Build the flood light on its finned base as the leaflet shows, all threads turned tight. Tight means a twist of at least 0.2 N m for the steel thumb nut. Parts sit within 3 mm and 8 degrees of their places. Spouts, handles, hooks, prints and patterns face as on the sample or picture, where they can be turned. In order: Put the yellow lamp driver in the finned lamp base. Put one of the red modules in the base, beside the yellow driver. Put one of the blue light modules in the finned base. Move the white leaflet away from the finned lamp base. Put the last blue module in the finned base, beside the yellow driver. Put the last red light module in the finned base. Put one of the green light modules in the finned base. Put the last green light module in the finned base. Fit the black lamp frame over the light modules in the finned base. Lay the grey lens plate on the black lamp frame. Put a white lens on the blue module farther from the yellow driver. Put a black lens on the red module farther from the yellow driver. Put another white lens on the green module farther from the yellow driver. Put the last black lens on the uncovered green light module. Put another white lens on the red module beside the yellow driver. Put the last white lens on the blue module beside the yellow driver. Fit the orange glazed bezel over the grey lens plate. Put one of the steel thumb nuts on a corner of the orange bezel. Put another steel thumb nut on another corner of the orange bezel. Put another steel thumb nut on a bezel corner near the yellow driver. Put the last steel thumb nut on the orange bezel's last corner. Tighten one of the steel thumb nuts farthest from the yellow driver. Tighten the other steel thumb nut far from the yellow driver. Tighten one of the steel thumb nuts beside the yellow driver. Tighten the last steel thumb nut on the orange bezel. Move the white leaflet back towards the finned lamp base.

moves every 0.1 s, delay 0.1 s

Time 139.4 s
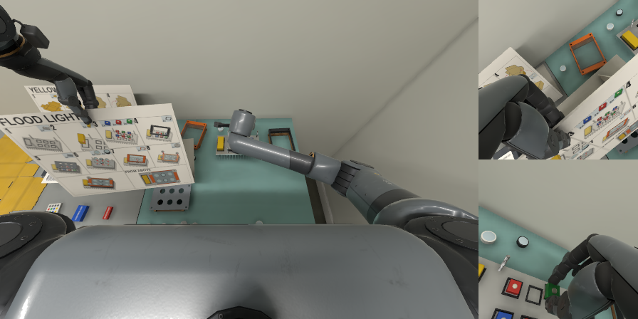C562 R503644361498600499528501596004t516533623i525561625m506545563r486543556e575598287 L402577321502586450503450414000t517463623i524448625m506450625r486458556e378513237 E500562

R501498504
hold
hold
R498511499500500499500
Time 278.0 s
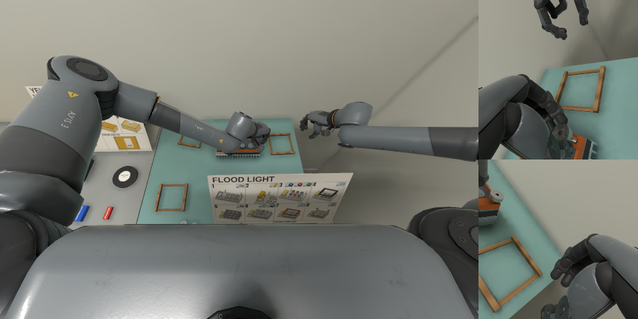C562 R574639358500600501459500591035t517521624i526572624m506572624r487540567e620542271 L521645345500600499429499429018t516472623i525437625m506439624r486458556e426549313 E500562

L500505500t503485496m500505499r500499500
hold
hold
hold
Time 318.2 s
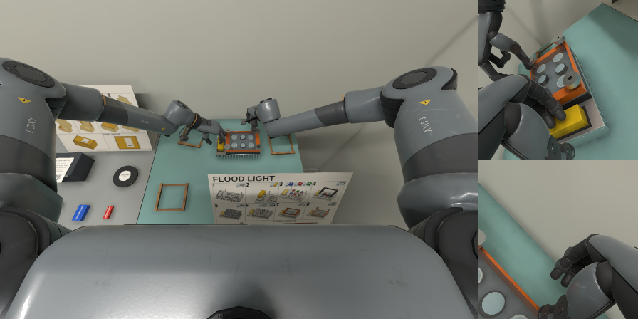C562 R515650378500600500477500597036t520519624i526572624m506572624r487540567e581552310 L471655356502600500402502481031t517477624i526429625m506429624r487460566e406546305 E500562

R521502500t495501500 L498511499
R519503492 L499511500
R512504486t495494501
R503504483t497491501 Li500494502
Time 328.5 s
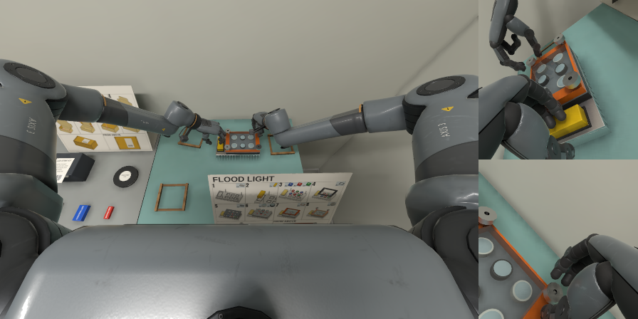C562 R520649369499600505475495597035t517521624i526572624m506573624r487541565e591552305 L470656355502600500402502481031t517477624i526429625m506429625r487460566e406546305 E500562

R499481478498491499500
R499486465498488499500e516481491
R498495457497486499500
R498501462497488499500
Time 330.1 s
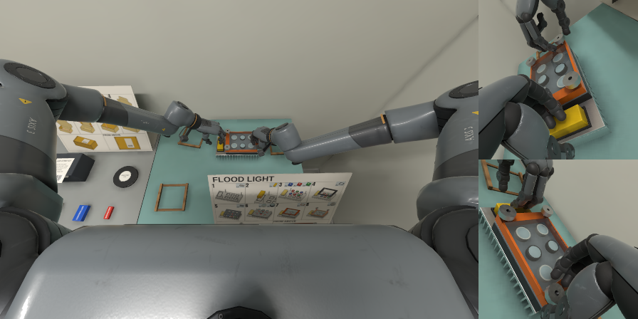C562 R520650346500600500452500588035t517521624i526572624m506572625r487540567e600549299 L470656355502600500402502481031t517477624i526429625m506430625r487460566e406546305 E500562

hold
hold
hold
R498498507
R495496510i500499500
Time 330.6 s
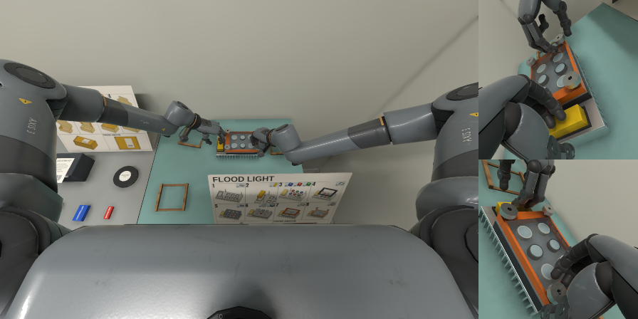C562 R520651346500600500452500588035t517521624i526573624m506572625r487540567e600550299 L470656355502600500402502481031t517477624i526429625m506429624r487460566e406546305 E500562

R490497507 Lm500501500
R485499504t500503500 Li500495502
R483499507
R486500513t501507499
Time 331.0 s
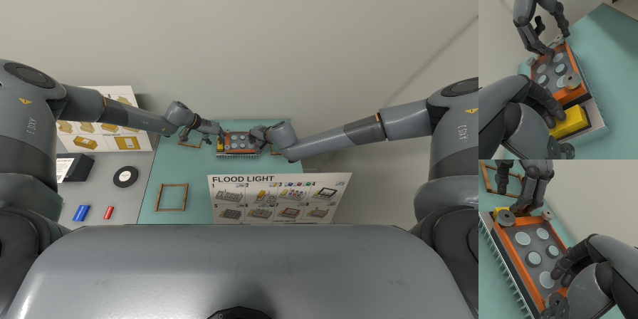C562 R516650348500600500452500588040t516516624i526572624m506572625r487540567e597550302 L470656356502600500402502481031t517477624i526429625m506430624r487460566e406546305 E500562

R493500518t501509499 Lm500499500
R501500520t499510499e492494506
R510501518t498508499e498493502
R516502513e505496497
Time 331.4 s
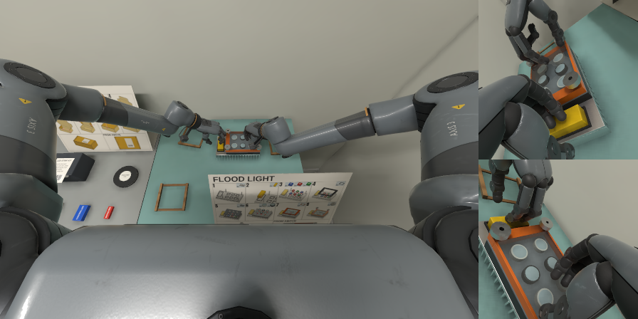C562 R513649353500600500452500588033t520522624i526572624m506572625r487540567e593549305 L470655356502600500402502481031t517477624i526429625m506429624r487460566e406546305 E500562

R517502504499499500500t498500500e508498495 Li500495500
R515502497t498498500
R511502491t499496500 L498511500
R506502487t499493501 L497510499
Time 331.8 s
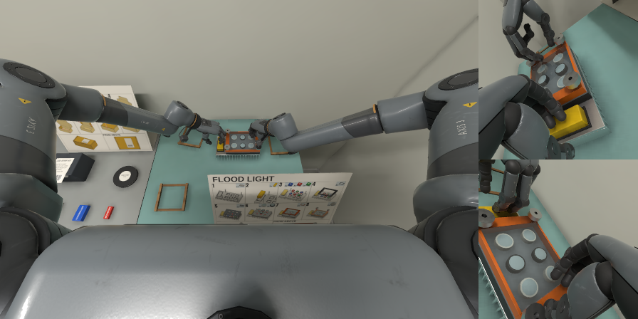C562 R519649355500600500451500587027t516529622i526572624m506572625r487540567e596547303 L470655355502600500402502481031t517477624i526429625m506429624r487460566e406546305 E500562

R498502485t500491501 L497510499
R491502486t502490502
R484502489t504492501 Lm500500501
R480501496t506497501 L497511499
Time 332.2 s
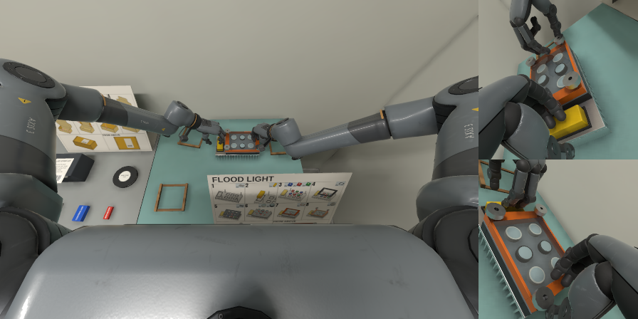C562 R520649349500600500451501587035t512521623i526572624m506572625r487540567e598548300 L470655355502600500402502481031t517477624i526430624m506430624r487460566e405546305 E500562

R480500505t506501500
R485500513t504504500 Li501494502
R494501517t502506500
R502501518t500506500
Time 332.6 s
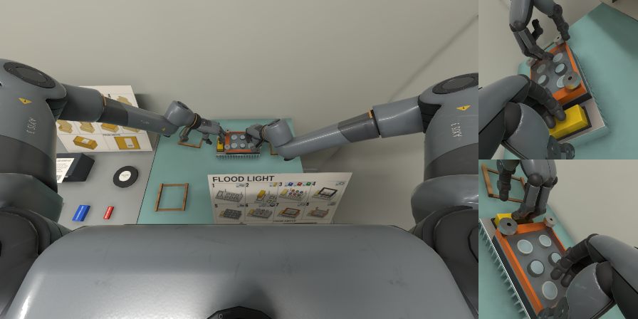C562 R513649350500600499451501587040t519516624i526572624m506572625r487540567e594549304 L470655356502600500402502481031t517477624i526429624m506429625r487460566e406546305 E500562

R510501516t498506500
R515501513t496505499e505495497 Lm500501500
R518502506e508494495
R519503498t494498500 L499512500
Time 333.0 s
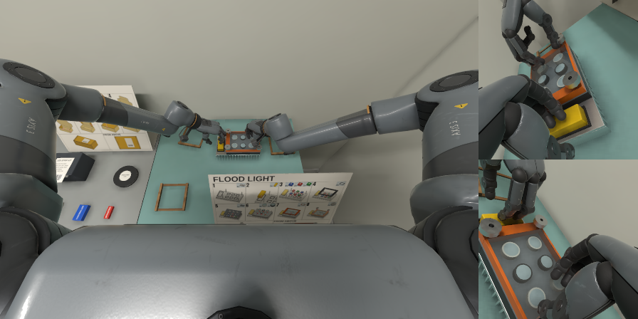C562 R516649356500600499451500587030t522525623i526572624m506572625r487540567e594549304 L471655355502600500402502481032t517477624i526428625m506429625r487460566e406546305 E500562

R514503490t494495501
R507503485t495492501 L498511499
R499503484t497490501
R491503486t500490501
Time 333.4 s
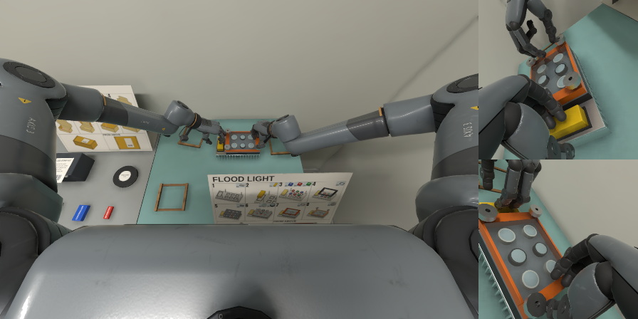C562 R521649353500600500452500587028t514528623i526572624m506572625r487540567e598547301 L470655355502600500402502481030t517477624i526430625m506430625r487460566e406546305 E500562

R484502490t503492501 L496511499
R481501496t505497501 Lm500499500
R481501504t506501501
R485500512t506505500
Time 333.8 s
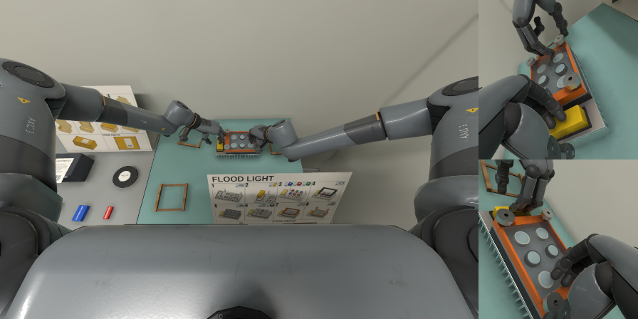C562 R516650348500600499451501587042t512514624i526572624m506572625r487540567e597549302 L470655356502600500402502481030t517477624i526430625m506430625r487460566e405546305 E500562

R493500517t504508500e490497507
R501501519t502511499e493496505
R509501517t499511499
R516502513t497509499 Li500496500
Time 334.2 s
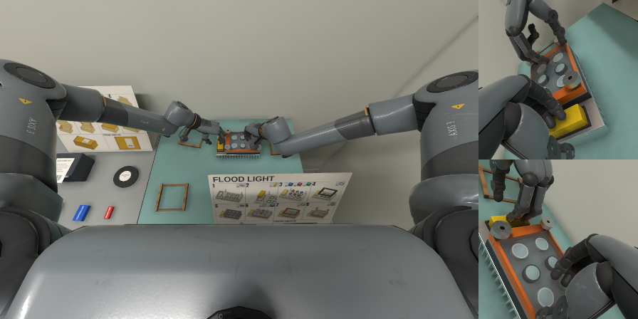C562 R513650353500600499451501587039t522516624i526572624m506572625r487540567e593549305 L470656356502600500402502481032t517477624i526428625m506429625r487460566e406546305 E500562

R519502506t495504499
R518503497t494500500 L500511500
R513503490500500500500t494497500 Li500497501
R507502486t496493501
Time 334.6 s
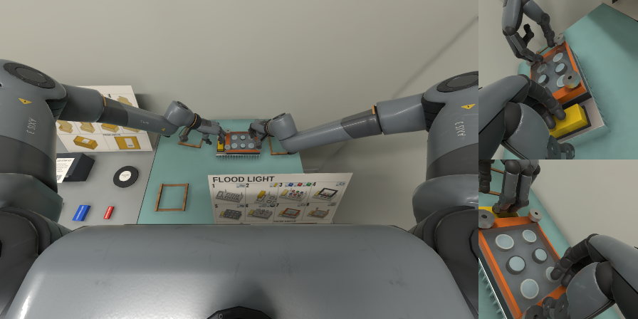C562 R519649355500600500451500587026t519530622i526572624m506572625r487540567e596548302 L470656355502600500402502481031t517477624i526428624m506431624r487460566e406546305 E500562

R499503484t498490502 Lm500498501
R492503485t500489502
R484502489t504490502 L496510499m500497501
R480501495t506495501e488501509 L496510499
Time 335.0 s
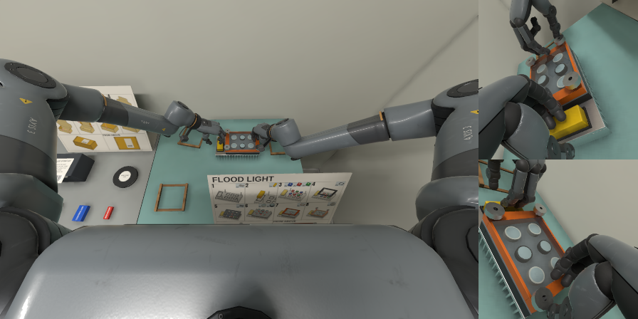C562 R520650350500600500452500588033t510522623i526572624m506572625r487540567e598549300 L470656355502600500402502481029t517477624i526431624m506431624r487460566e406546305 E500562

R480501503t507500501e485500511
R484501512t506505500e487502509 L497511499i500495502
R493501517t504508500e491502506 Lm500498501
R502501519t502510499e496498503 L498512500
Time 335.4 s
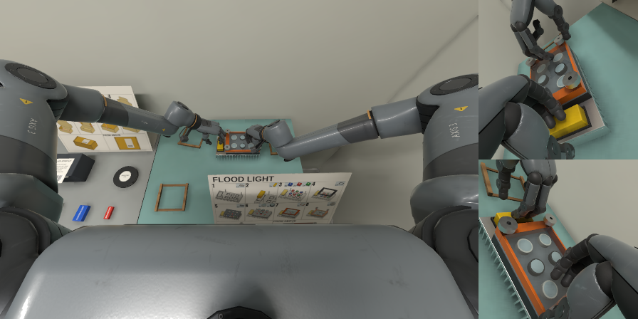C562 R513650350500600499451501587043t517512624i526572624m506572625r487540567e594550304 L470656356502600500402502481031t517477624i526429624m506429624r487460566e406546305 E500562

R510501516t499508499
R515502512t497506499 L498511499
R518502505t495502499 Li500497501
R519503498t495499500 L499511500m500500501
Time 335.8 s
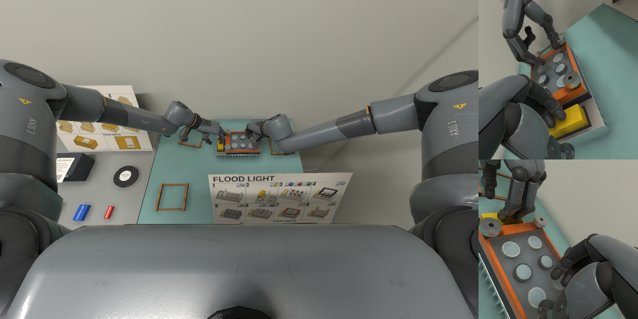C562 R515650356500600500452500588030t522525623i526572624m506572625r487540567e594549304 L470655356502600500402502481032t517477624i526428625m506428625r487460566e406546305 E500562

R514503490t495495500
R507503485t496492501 Lm500500501
R499503484t498490502 Lm500499500
R493503485t500489502
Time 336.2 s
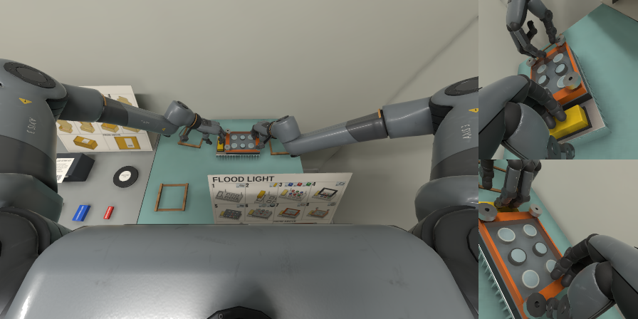C562 R521650353500600500452500588026t515529622i526572624m506572625r487540567e598549300 L470655355502600500402502481030t517477624i526430625m506430625r487460566e406546305 E500562

R494504485502499501500t503491502 L496511499
R499504488504500503500t505496501
R502502494t504500500
R501502498501500501500t502503500
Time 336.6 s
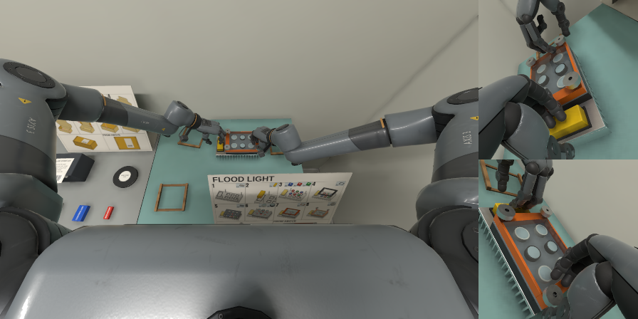C562 R520650347498600503451496587038t515517624i526572624m506572625r487540567e602552297 L470655355502600500402502481031t517477624i526430625m506429625r487460566e406546305 E500562

R500501502t501504499
Rt500503500
Li500495501
hold
